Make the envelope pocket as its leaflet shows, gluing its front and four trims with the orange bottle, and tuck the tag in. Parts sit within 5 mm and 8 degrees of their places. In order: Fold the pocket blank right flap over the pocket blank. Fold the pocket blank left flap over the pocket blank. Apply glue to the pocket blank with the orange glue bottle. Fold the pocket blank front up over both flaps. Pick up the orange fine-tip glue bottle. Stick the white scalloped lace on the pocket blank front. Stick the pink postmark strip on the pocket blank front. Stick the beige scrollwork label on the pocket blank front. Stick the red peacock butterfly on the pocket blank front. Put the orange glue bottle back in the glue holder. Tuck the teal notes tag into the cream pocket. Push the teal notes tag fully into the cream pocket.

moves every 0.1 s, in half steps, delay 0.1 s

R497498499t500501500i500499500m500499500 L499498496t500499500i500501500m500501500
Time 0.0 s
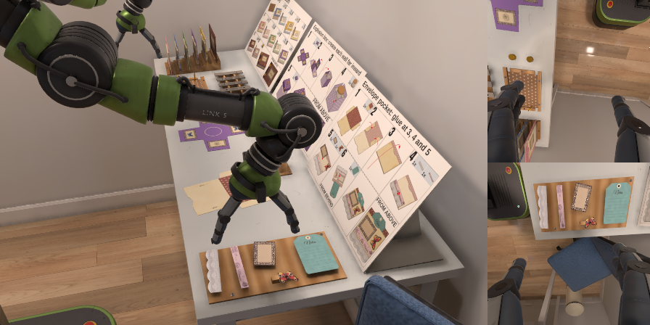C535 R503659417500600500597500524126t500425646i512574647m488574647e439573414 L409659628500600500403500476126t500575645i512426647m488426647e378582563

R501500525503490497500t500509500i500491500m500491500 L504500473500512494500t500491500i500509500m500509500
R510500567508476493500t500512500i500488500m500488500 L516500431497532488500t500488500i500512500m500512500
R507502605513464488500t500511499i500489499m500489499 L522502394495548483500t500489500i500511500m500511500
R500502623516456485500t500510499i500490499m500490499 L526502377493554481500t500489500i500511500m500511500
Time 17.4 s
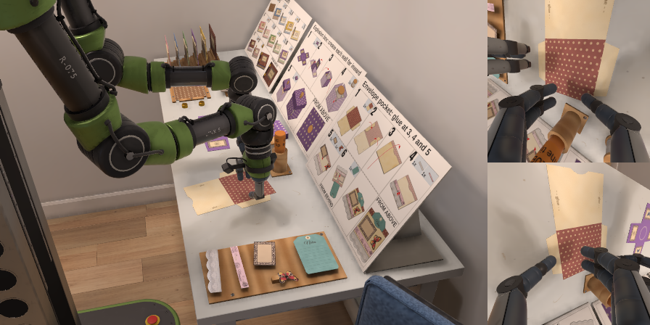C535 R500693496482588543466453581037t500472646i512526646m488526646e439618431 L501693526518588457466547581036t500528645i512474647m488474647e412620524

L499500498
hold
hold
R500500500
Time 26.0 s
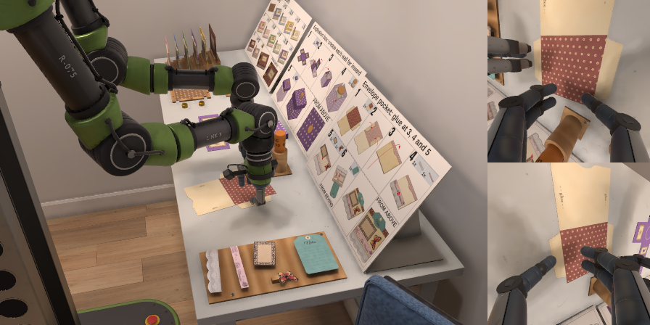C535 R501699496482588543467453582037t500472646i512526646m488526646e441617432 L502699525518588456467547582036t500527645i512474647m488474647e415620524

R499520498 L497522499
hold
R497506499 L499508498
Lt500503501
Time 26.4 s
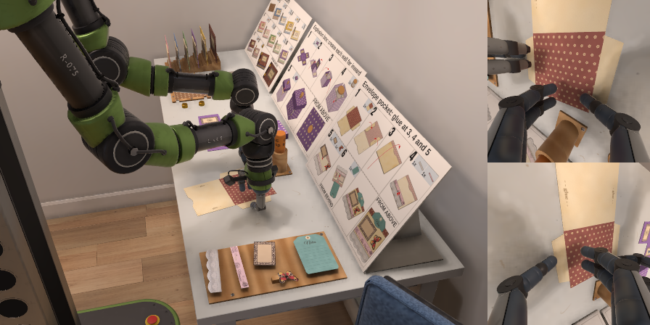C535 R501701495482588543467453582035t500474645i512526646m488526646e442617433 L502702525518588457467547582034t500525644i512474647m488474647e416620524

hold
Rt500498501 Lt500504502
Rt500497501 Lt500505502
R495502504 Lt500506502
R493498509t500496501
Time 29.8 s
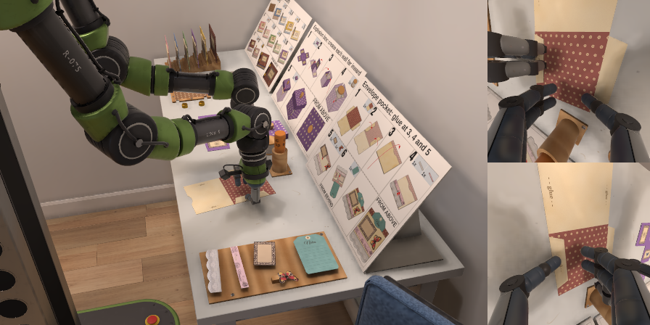C535 R498702502483589543467454582029t500480643i512526646m488526646e444616437 L503701525518589457467546582037t500528645i512474647m488474647e416619524

R497510499t500483504
R497506499t500482504
R498500501t500481505 Lt500508502
R498496501t500480504 L497502493
R497492499t500480504 L498494490
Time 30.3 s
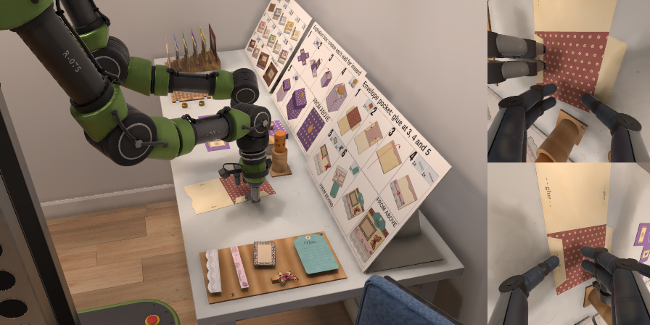C535 R498701503482588543467453582034t500475645i512526646m488526646e443616437 L503701525518588457467547582037t500528645i512474647m488474647e416620524

R499484498 L500484489
R498474494t500484502 L497474493
R500458489t500494500 L494458502t500503501
R501450487t500506499 L491450510t500495499
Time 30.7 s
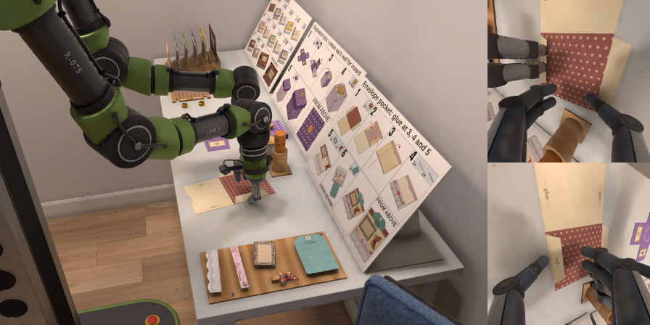C535 R498697502482588543467453582050t500459648i512526646m488526646e442617435 L503697524518588457466547582044t500535647i512474647m488474647e415620524

R502460488t500512498 L492462512t500493499
Rt500511498 L494480507
Lt500496499
Lt500498499
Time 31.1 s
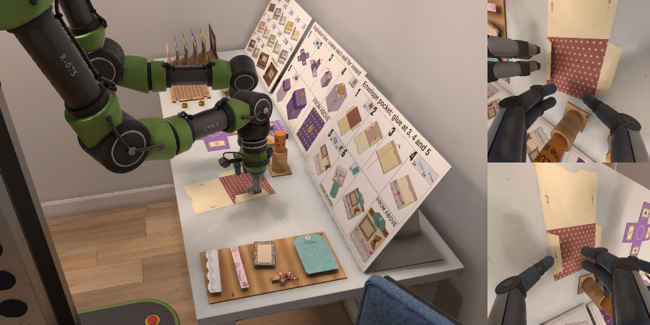C535 R498692501482588543467453582038t500471646i512526646m488526646e441617433 L502692526518588456467547582037t500528646i512474647m488474647e413620524

hold
Rt500501500
hold
R507490508 L482490503
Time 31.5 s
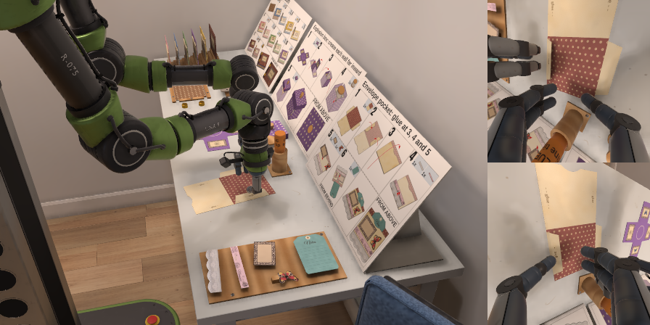C535 R499692501482588543467453582037t500472646i512526646m488526646e441617433 L502692526518588456467547582036t500527645i512474647m488474647e413620524

R527472524502502499500 L453474512500502500500
R545476538 L428478520
R553506546500504500500 L417508524500504500500
R541528538 L430528519
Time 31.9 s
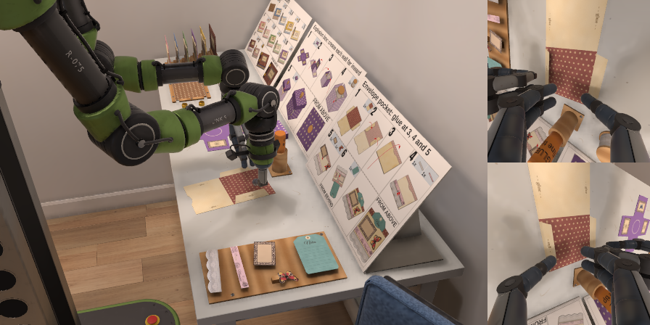C535 R505690507483588544468453582036t500473646i512526646m488526646e447614439 L492690529518588456468547582036t500527645i512474647m488474647e404622523

R524524523 L458526513
hold
hold
hold
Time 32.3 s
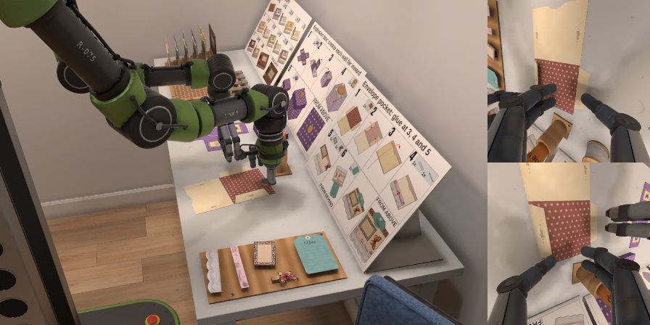C535 R508693510483588544468453582036t500473646i512526646m488526646e451611443 L487693530517588456468547582036t500527645i512474647m488474647e399622522

hold
R499518498
R499536498
R501542497
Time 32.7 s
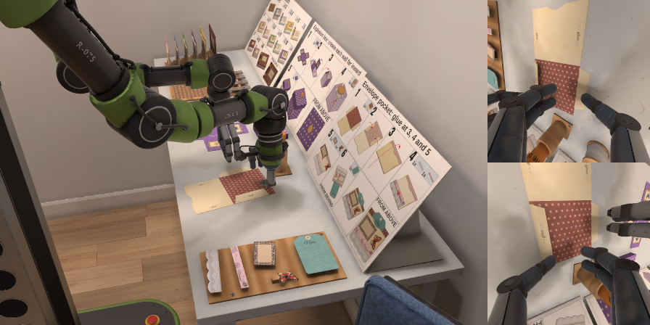C535 R508696510483588544468453582036t500473646i512526646m488526646e452611444 L487693530517588456468547582036t500527645i512474647m488474647e399622522

R501534497501500497500
R499526498
R497522497
R497514497
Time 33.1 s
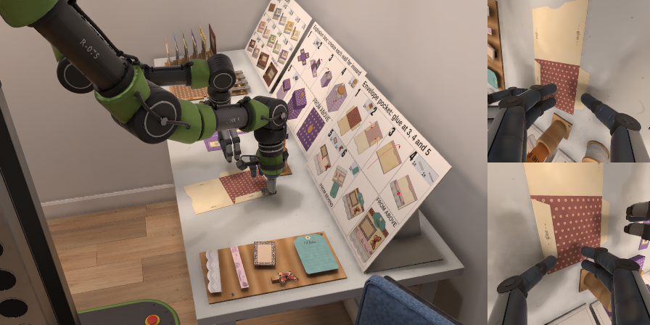C535 R509701510484588544468453582035t500474645i512526646m488526646e454610445 L487693530517588456468547582036t500527645i512474647m488474647e399622522

hold
hold
Rt500495501
Rt500494502
Rt500493502 L497502499
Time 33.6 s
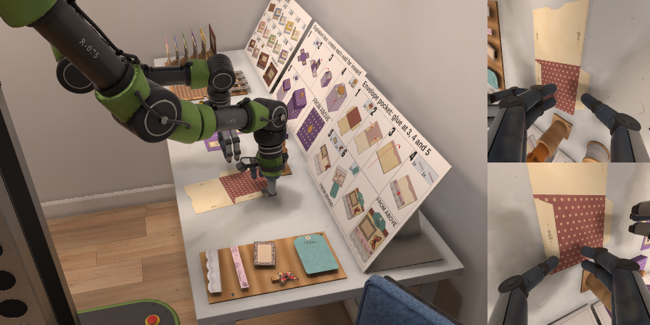C535 R509702509484588544468453582032t500477644i512526646m488526646e454609445 L487693530517588456468547582036t500527645i512474647m488474647e400622522

Rt500492502 L494520500
L491538499501500502500
Rt500491502 L495538493
Rt500491503 L502522484
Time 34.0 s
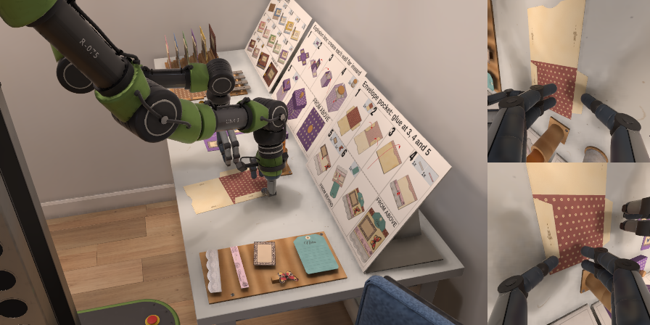C535 R509701509484588544468453582033t500476644i512526646m488526646e454609446 L486698530516588456468547582036t500527645i512474647m488474647e400622522

Rt500490503 L506504478
L507492475
Rt500489503 L507486475
L509486475
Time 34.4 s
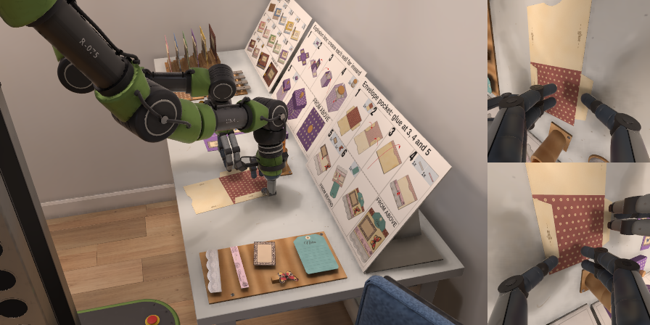C535 R509701509484588544468453582034t500475645i512526646m488526646e454609446 L487698526516588456468547582036t500527645i512474647m488474647e401622522

Rt500488503 L509492475
L509500475
Rt500487502 L508508477
L507514480
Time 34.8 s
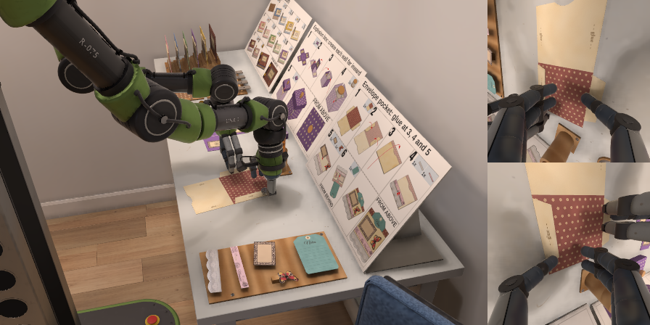C535 R509701510484588544468453582034t500475645i512526646m488526646e454609446 L489698522517588456468547582036t500527645i512474647m488474647e402622522

Rt500486502 L501516493
L497514503
L494508513
Rt500486502 L493506514
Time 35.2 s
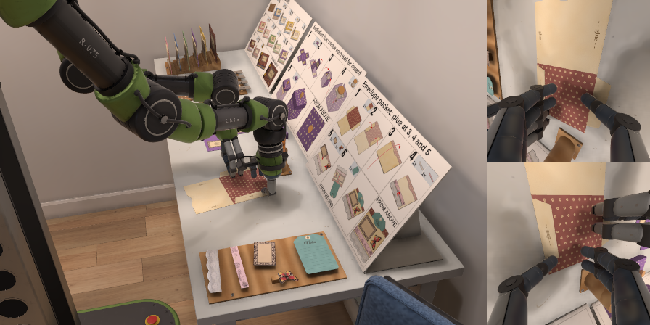C535 R509701510484588544468453582035t500474645i512526646m488526646e454609446 L489700522516588456468547582036t500527645i512474647m488474647e402622522

Rt500485502 L494510511
L496514506
L498516501
L499518498
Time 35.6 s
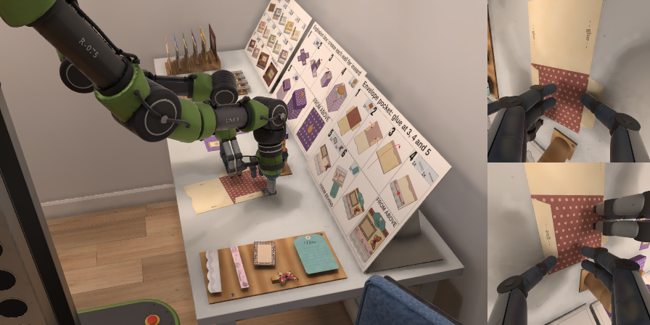C535 R509701510484588544468453582035t500474645i512526646m488526646e454609446 L488702524516588456468547582033t500524644i512474647m488474647e402622522

Rt500485503
L502514495t500506502
Lt500508503
Lt500509504
L500512496t500510504
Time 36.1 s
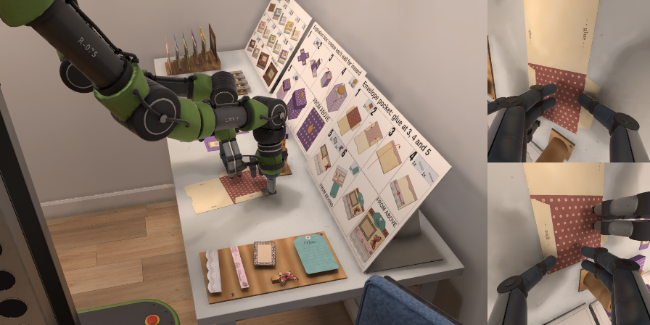C535 R509701510484588544467453582036t500473646i512526646m488526646e454609446 L488702524516589457467546583031t500522644i512474647m488474647e403622522

L501510497t500512504
Rt500485502 L500506496497500499500t500513504
R497512497 L502500495t500514504
R496504500 L501496493t500515504
R493496505 L502492495t500515503
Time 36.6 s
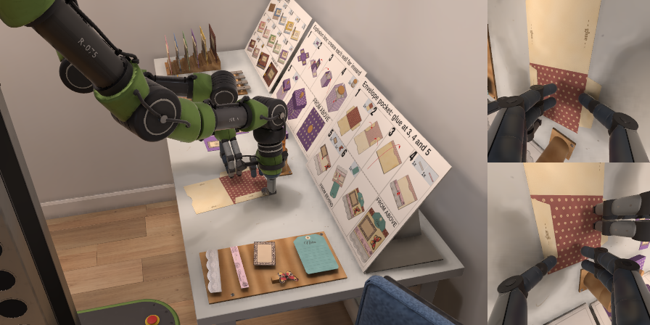C535 R509701510484588544468453582036t500473646i512526646m488526646e454609446 L488701524517589457468546583034t500525646i512474647m488474647e402622522

R491488506 L500482496
R489478504 L500472500
R491462495t500492500 L494458507
R493452488t500499500 L494450511t500497499
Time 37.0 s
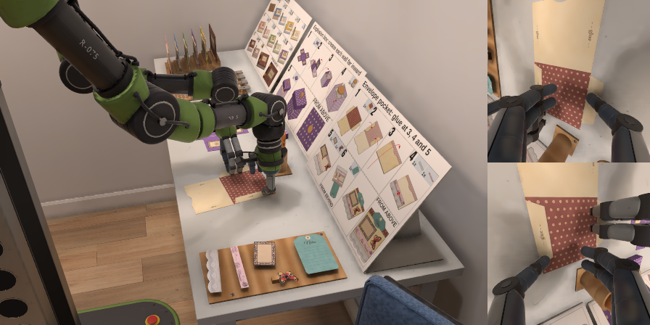C535 R508697511484588544468453582049t500460647i512526646m488526646e452611444 L489697524517588456468547582046t500537648i512474647m488474647e401622522

R497460486t500510498 L493460509t500491498
Rt500512498 Lt500491498
hold
Rt500505499
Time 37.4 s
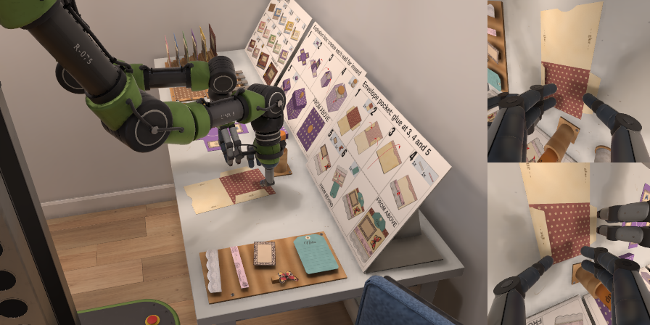C535 R507692509484588544468453582039t500470646i512526646m488526646e450612442 L488692525517588456468547582037t500529646i512474647m488474647e400622522

hold
R497498499t500501500
Lt500499500
R499500498 L495500509
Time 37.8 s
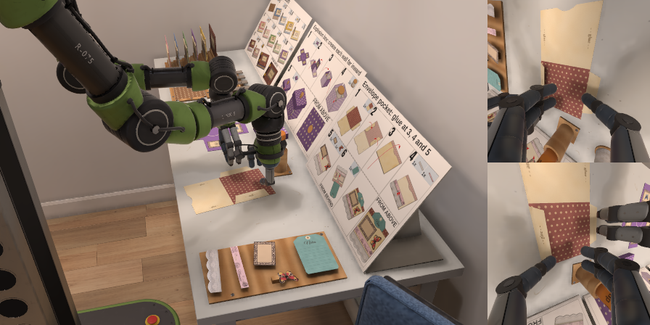C535 R507692509484588544468453582037t500472645i512526646m488526646e450612442 L488693525517588456468547582037t500528646i512474647m488474647e400622522

R506502498 L493502526500502500500
R508504499499500503500 L493504535
hold
hold
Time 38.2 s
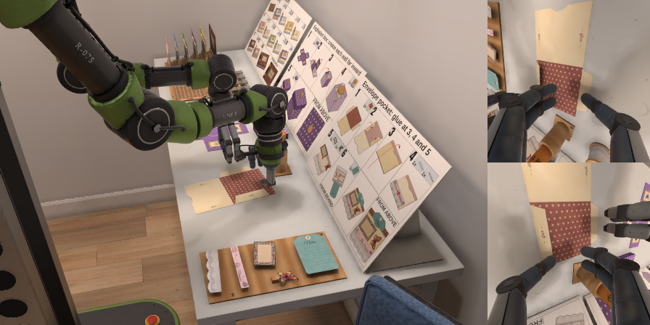C535 R508693510483588544468453582037t500472645i512526646m488526646e451611443 L487693530516588456468547582036t500527646i512474647m488474647e400622522

L498500501
hold
hold
R497518499 L499518498
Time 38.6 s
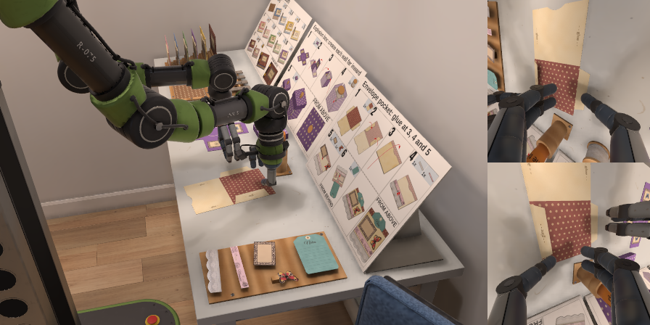C535 R508693509483588544468453582037t500472645i512526646m488526646e451611443 L487693530516588456468547582036t500527646i512474647m488474647e400622522

R499536498501500497500 L500536500
R499542498 L500542500
R499534498 L500534500501500497500
R499526498 L499524498
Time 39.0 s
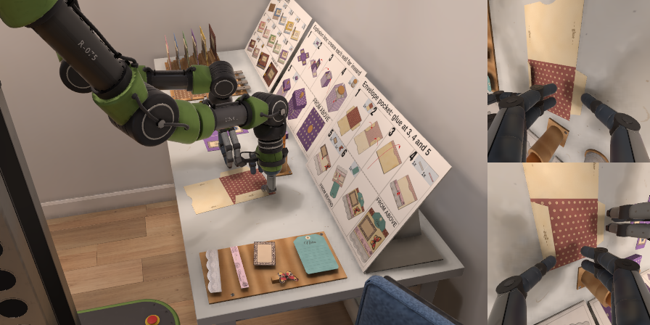C535 R508699509483588544468453582037t500472645i512526646m488526646e453610445 L487699530516588456469547582036t500527646i512474647m488474647e401622523

R497522499500502500500 L497520499
L497512499
hold
Lt500502500
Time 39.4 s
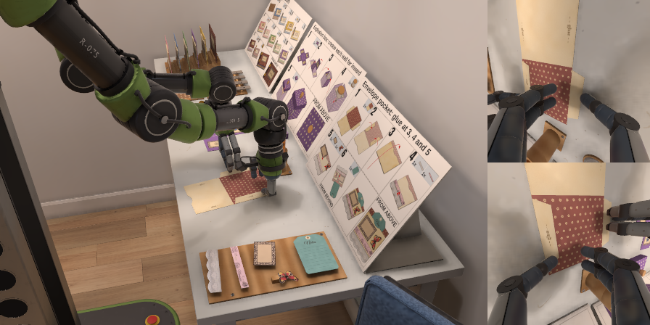C535 R509701509484588544469453583034t500475644i512526646m488526646e454609446 L487702530517588457469547583034t500525645i512474647m488474647e402622523

Rt500497502
Rt500496502
Rt500495502 L499502496t500504501
Rt500494502 L496502495
Rt500493502 L491500495
L492500490t500504502
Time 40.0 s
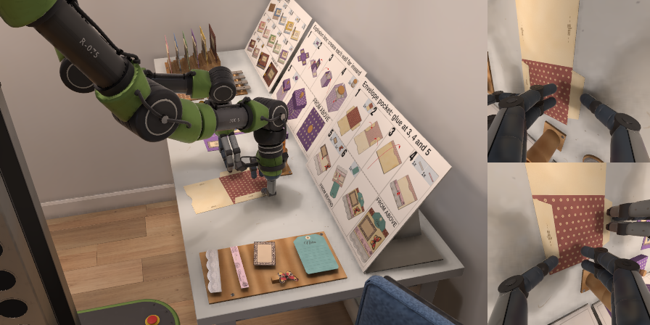C535 R509701509484589544469454583033t500476645i512526646m488526646e454609446 L487702530517589457469546583035t500526645i512474647m488474647e401622523

Rt500492502 L497500486
L500502483t500504502
Rt500491502 L501502482t500504501
L501504487
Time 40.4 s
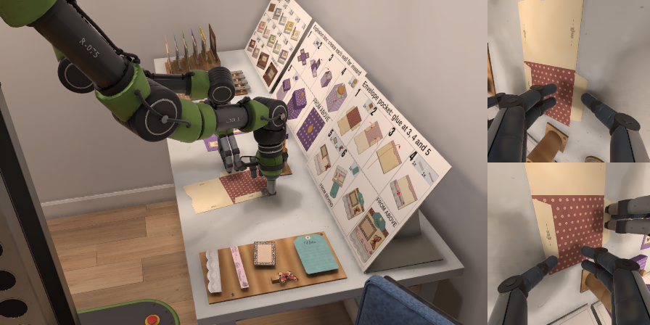C535 R509701510484589544469454583034t500475645i512526646m488526646e454609446 L487701528517589457469546583036t500528646i512474647m488474647e401622522

Rt500491503 L501504491498498501500
Rt500490503 L500502494t500502500
L500498494t500501500
L500494494
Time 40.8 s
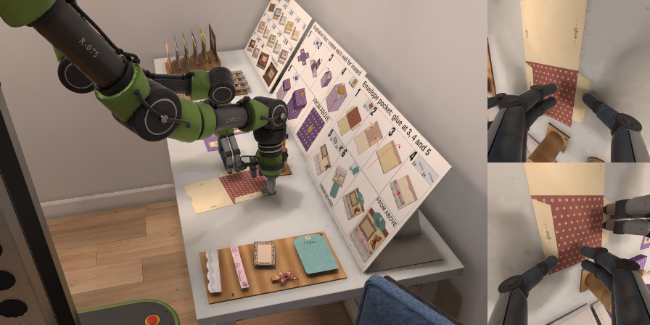C535 R509701510484589544469454583034t500475645i512526646m488526646e454609446 L487701528517589457468546583039t500530646i512474647m488474647e401622522

Rt500489502 L499490492t500499500
L501486491t500498500
L502484488t500496500
Rt500488502 L506484483t500495500
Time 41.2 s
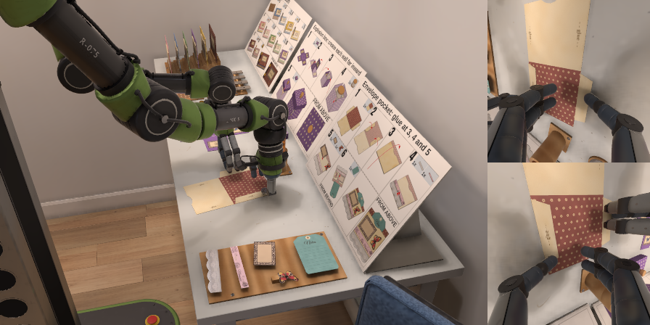C535 R509701510484589544469454583035t500474645i512526646m488526646e454609446 L487699527517589457468546583041t500533646i512474647m488474647e400622522

R497510497 L508488477t500493499
L511492474t500492499
L512498471t500490498
L514506471t500488498
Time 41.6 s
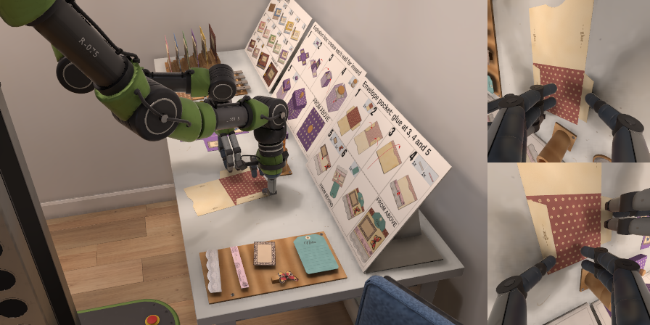C535 R509701510485589543468454583038t500471646i512526646m488526646e454609446 L488697524517589458467545583043t500534647i512474647m488474647e401622522

L513514473t500487498
Rt500493502 L510518483t500485497
Rt500495502 L508518493t500484497
Rt500496502 L504512500t500483497
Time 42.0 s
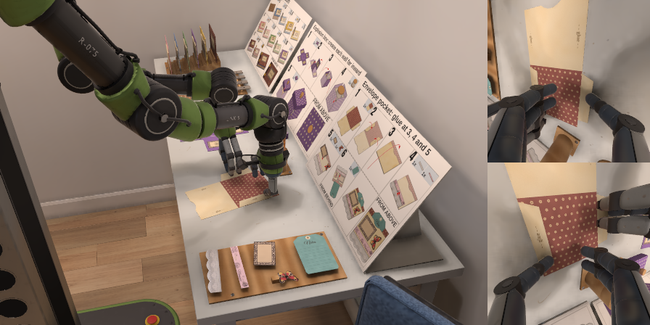C535 R510700509485589543468455583040t500469646i512526646m488526646e454609446 L488700522516589458467545583043t500534646i512474647m488474647e402622522

Rt500497502 L503508503t500481496
L503508503t500481496
Rt500498501 L506512498t500482496
L507516495t500483496
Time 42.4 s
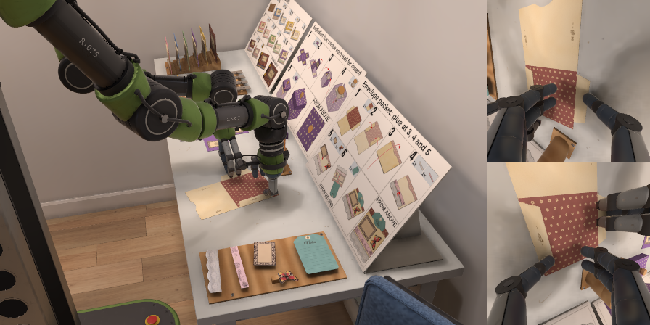C535 R510700509485589543468455583039t500470646i512526646m488526646e454609446 L488701524516589458467545583037t500528645i512474647m488474647e402622522

Rt500498501 L508518493
hold
Lt500495499
Lt500499501
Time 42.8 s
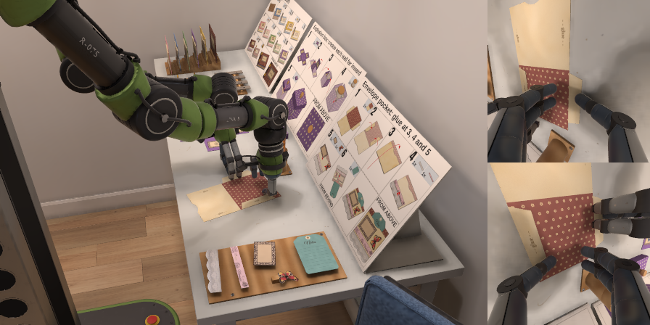C535 R509701509484589543468454583036t500473646i512526646m488526646e454609446 L488703524517589457467546583026t500517643i512474647m488474647e403622522

Rt500496502 Lt500501501
L502504495t500503502
L501504497t500505502
Rt500495501 L501500497t500506502
R492508501 L503494497t500508503
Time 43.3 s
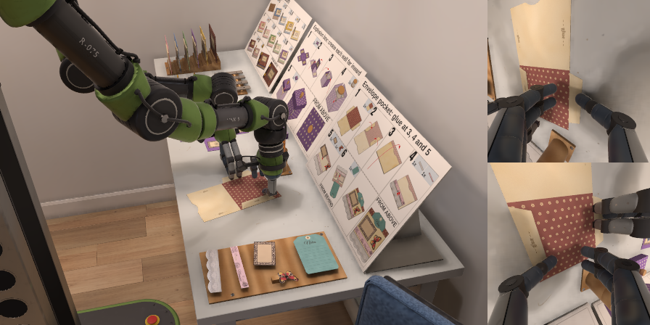C535 R509701509484589543468454583035t500474646i512526646m488526646e454609446 L488703523517589457468546583028t500519643i512474647m488474647e402622522

R491502504 L502490495t500509503
R490494508t500494501 L501484497t500509502
R488484509 L499476498t500508502
R490472506 L498466501t500507501
